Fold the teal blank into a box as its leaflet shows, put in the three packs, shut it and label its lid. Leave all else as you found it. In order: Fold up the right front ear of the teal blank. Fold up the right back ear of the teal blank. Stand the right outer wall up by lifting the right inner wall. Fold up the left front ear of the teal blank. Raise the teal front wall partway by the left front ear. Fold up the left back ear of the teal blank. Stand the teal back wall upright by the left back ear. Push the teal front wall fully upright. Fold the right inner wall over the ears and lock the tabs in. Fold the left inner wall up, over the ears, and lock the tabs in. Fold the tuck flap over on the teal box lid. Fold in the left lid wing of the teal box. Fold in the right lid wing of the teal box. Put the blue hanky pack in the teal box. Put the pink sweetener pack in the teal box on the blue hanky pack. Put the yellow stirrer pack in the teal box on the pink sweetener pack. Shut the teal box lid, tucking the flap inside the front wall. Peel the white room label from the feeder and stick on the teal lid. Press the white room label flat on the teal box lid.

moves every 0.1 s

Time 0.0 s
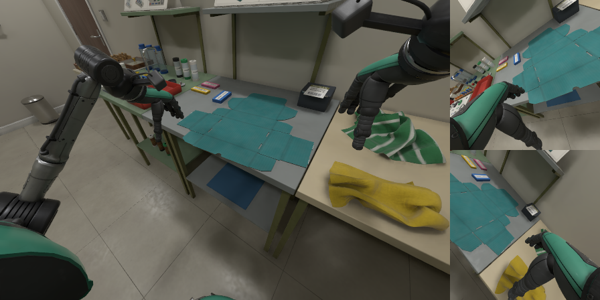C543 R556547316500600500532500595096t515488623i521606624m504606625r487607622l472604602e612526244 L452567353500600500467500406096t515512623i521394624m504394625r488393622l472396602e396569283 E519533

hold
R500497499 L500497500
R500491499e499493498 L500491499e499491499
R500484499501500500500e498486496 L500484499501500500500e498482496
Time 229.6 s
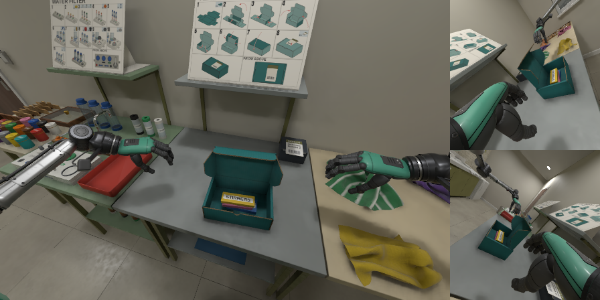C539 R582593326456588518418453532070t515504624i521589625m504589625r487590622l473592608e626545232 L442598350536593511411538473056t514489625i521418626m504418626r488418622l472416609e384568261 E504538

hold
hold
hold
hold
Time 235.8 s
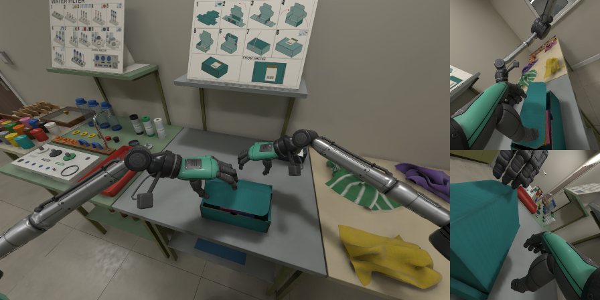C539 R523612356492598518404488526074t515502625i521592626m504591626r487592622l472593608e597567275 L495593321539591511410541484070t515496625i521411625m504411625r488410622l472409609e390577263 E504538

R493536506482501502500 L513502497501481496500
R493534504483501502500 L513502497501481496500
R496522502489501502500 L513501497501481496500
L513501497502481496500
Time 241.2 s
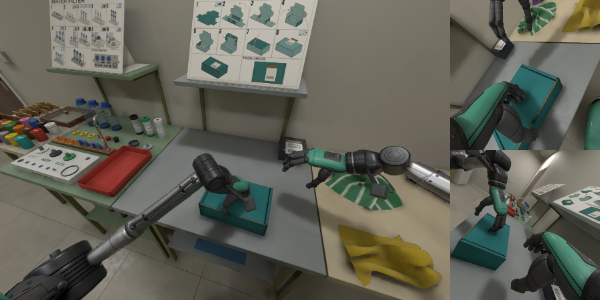C539 R558598336466592521422460548075t515502625i521592626m504592625r487593622l472593608e622555239 L505615322490599491430487429069t515495624i521412625m504411625r488410622l472409609e423594272 E504538

R510497495501502502500 Lm500501501
hold
Li500498500
Li499500500
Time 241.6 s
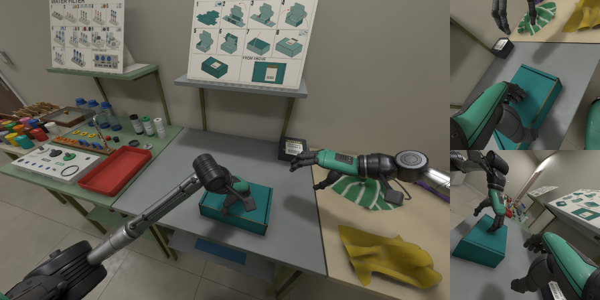C539 R560597335464591523423458548075t515502625i521592626m504592625r487593622l472593608e624553236 L505615321491599490430487429070t515496624i522410625m504412625r488410622l472409609e423594272 E504538

hold
R501500500 Li500501500
R501500500 Lm500499500
hold
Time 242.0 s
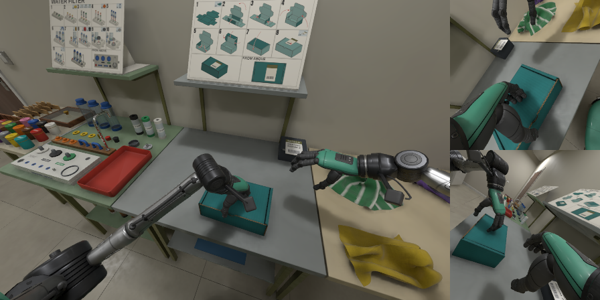C539 R561598335464591523423458549075t515502625i521592626m504592625r487593622l472593608e623553236 L505615322490599491430487429070t515496624i521410625m504412625r488410622l472409609e423594272 E504538

hold
L500501500
L500503500m499498500
hold
R500500500
hold
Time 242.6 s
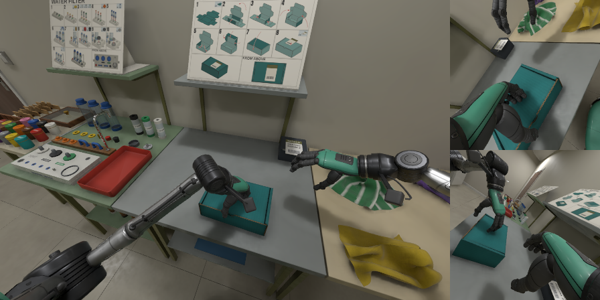C539 R561598335464591523423458549075t515502625i521592626m504592625r487593622l472593608e623553236 L505615322491599491430487429070t515496624i521410625m504411625r488410622l472409609e423594272 E504538

Lm500497500
hold
hold
L499503500m500497501
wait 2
Rt500499500i500501500 Li500501501
Rt500496500i501504500m500502500r500492500l500499500
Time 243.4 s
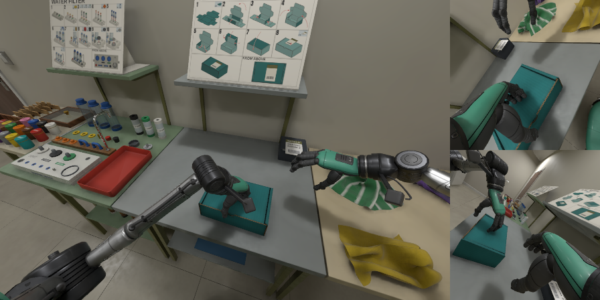C539 R561598335465591523423458549075t515502625i521592626m504592625r487593622l472593608e623553236 L505616322491599491430488429070t515496624i521410625m504411625r488410622l472409609e423594271 E504538

Rt500491499i501507500m501507500r501468490l502481503
Rt500489499i502508500m502512501r502451467l506455491 L500503500
Rt500490498i502509499m502512500r502460450l507448465 Li499501500
Rt500494499l504469452
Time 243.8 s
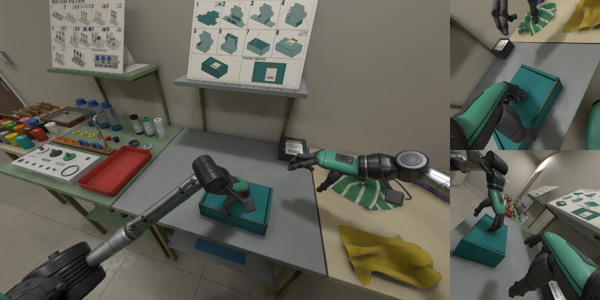C539 R561598335465591523423458549096t515490624i523602625m506603626r489543589l478546597e624553236 L505615322491599491430488429070t515496624i521411626m504411625r488410622l472409609e423594271 E504538

Ri501503499l501493464
Rl500501487
Rr500500498l501500498 Li500500499m500496500
R501501501r500500498l500500498
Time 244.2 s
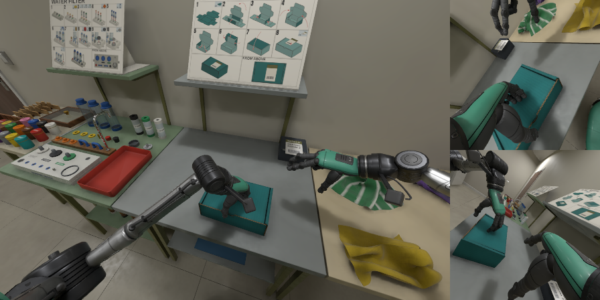C539 R561598335465591523423458549096t515487623i524603625m506606625r490540569l479538562e624553236 L505616322491599491430488429070t515496624i521411625m504411625r488410622l472409609e423594271 E504538

R503503505500504500500i500503499l500500498
R508508511499509500500r500500498
R514513517499515500500l500501499
R520515523501521501500
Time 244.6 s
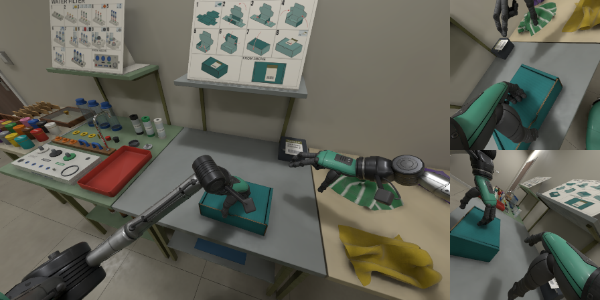C539 R565602340468591527433458561096t515488623i524606624m506606625r490539567l478539560e623553237 L505616322491599491430487429070t515496624i521411625m504411625r488410622l472409609e423594271 E504538

R526517526502525503500r500501499e499505497
R531516528505528505500e498509496 Lm500496501
R533513528508529507500e498509495
R534508524512528509500e497510495 Li500500501
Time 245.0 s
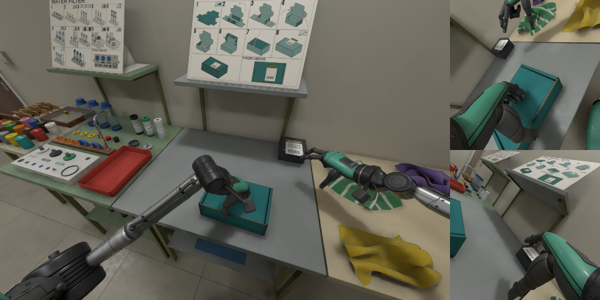C539 R578608352476585546465448578096t515488623i524606624m506606625r490540567l478539560e623556235 L505616322491599491430487429070t515496624i521411625m504411625r488410622l472409609e423594271 E504538

R532503519515525510500e497510494
R529498512518521512500e497510493
R523493505520515514500e498508493
R515489498521509514500e497509493 Lm500497501
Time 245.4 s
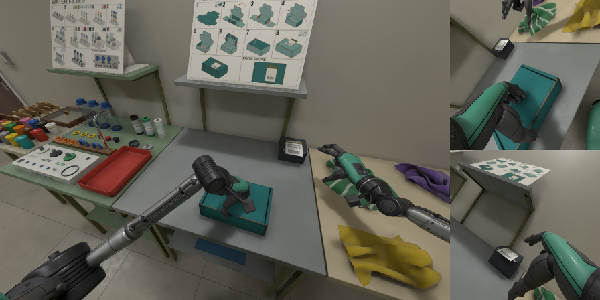C539 R589605358477565573497425566096t515488623i524606624m506606625r490540567l478539560e622560233 L505616322491599491430488429070t515496624i521411626m504410625r488410622l472409609e423594271 E504538

R509489493519504513500e497510493
R503489490517501512500e497508494
R500491489514499510500e497508495
R498492490510498507500 Li500499499
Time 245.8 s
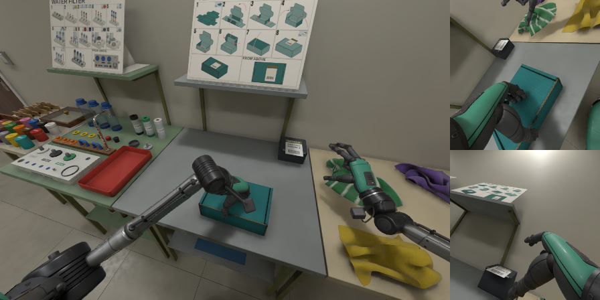C539 R590599353469542585511412547096t515488623i524606624m506606625r490540567l478539560e620564230 L505616322491599491430488429070t515496624i521411626m504411625r488410622l472409609e423594271 E504538

R498496493506498504500
R499498497503498502500
R500500499501499501500
hold
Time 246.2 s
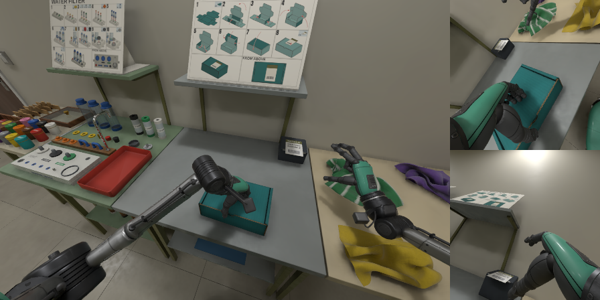C539 R589598352466537586513411544096t515488623i524606624m506606625r490540567l478539560e620564229 L505615322491599491430488429070t515496624i521410625m504411625r488410622l472409609e423594271 E504538

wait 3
R500500501
R500500502
hold
R500500501
hold
hold
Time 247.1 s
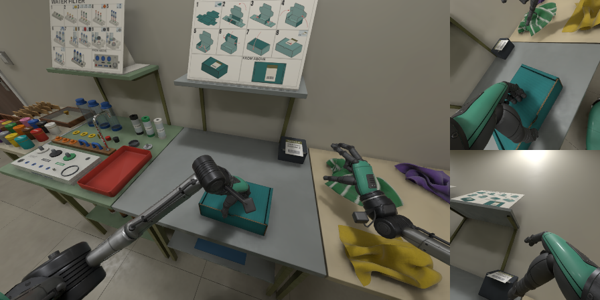C539 R589598352466537586513411544096t515488623i524606624m506606625r490540567l478539560e620564230 L505615322491599491430488429070t515496624i521410625m504411625r488410622l472409609e423594271 E504538

R496510515t500503501i500497501m500496500 L497485502498501501500
R491521529t500509501i500491501m500491500 L493469505498503501500
R488525535t500512501i500488501m500488500 L489470512500509501500m500501499
R488525535t500511500i500489500m500488500 L485483515500515501500m500502499
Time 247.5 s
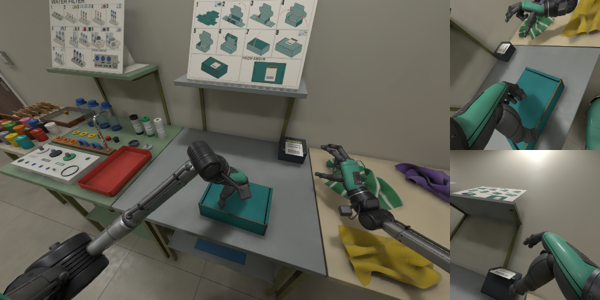C539 R586605361466537586513411544086t515496624i524596626m506598625r490540567l478539560e614574237 L503606324489599491426486434072t515496624i521410625m504408626r488410622l472409609e423591276 E504538

R488525534t500512500i500490500m500488500 L481491517499517500500m500502499
R488524532t500513500i500489500m500488500 L479493518499518500500
R490523529t500514500i500489500m500488500 L479494518500518500500m500501500
R492521525t500512500i500489500m500488500 L480494519500518500500
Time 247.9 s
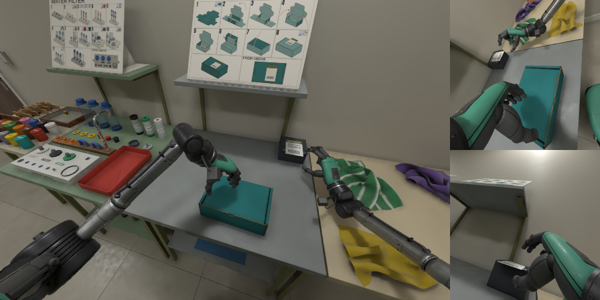C539 R582616375466537586513411544056t515512624i524582626m506582625r490540567l478539560e603582251 L494603331487599494412486456071t515496624i521410625m504410625r488410622l472409609e418586279 E504538

R495513515t500510500i500488500m500488500 L480494519500518500500
R498504505t500509500i500495500m500495500 L479494518500518500500
Rt500502500i500494500m500495500 L479494518500517500500
Rt500503500 L480494518500517500500
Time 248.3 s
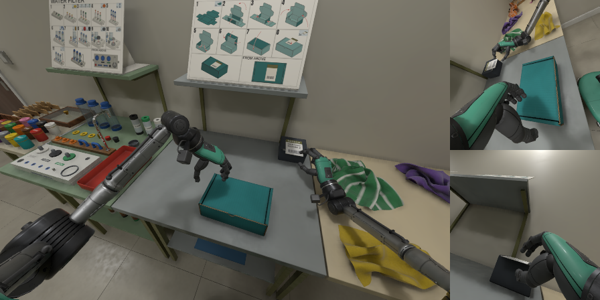C539 R580620379466537586513411544035t515522624i524573626m506572625r490540567l478539560e598584256 L485601340486599497403486480070t515496624i521410625m504411625r488410622l472409609e415581283 E504538

Ri500497499r500500499 L480494518500518500500
Rt501509499i499495499m500496499r500500497l501500498 L479494518500518500500
Rt500501500i500499500m500499500r500500499l501500500 L479494519500518500500
Ri500501500r500500501 L481494518500517500500
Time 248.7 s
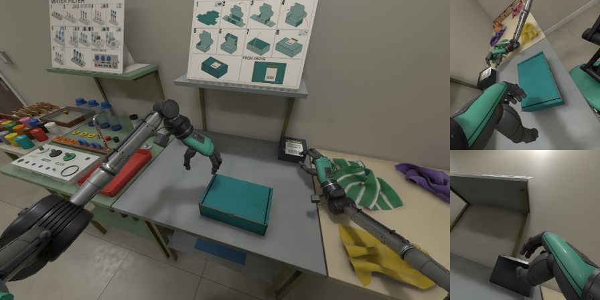C539 R580620379466538586513411544025t515527624i523567625m506568625r490540565l479539559e599584256 L476598348487599501401487506070t515496624i521410625m504411625r488410622l472409609e416575288 E504538

Rl500500501 L489496510500510501500
Ri500501500m500501500 L496499503500503501500
hold
hold
hold
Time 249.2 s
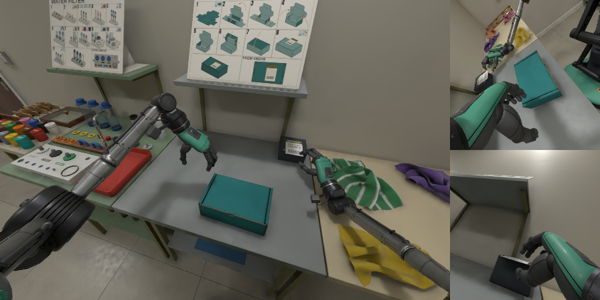C539 R580619379466537586513411544030t515524624i524569625m506569625r490540566l479539560e598584256 L473597351486599502402486515070t515496624i521410625m504411625r488410622l472409609e416573290 E504538

hold
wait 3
R495499512
R491499523
R490499526
